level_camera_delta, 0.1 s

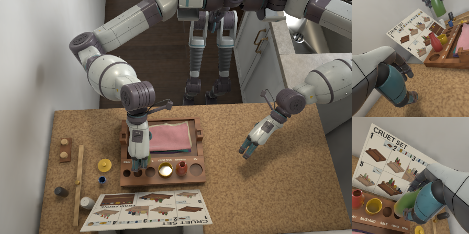R -83 968 282, 1 100 -1, -12 -1 -99, 45, tips 21 28 153, 30 94 155, 5 94 155. L 329 1082 349, -18 95 -24, 61 30 74, 40, tips 21 -28 153, 30 -88 155, 6 -88 154. Base. Camera 1214, 3 91 41, 100 -3 0

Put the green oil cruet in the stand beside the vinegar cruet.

R539495501500496500485t500516496i499491499m500493498 L500500500500500500501t500500500i500501500m500500500 B500500500
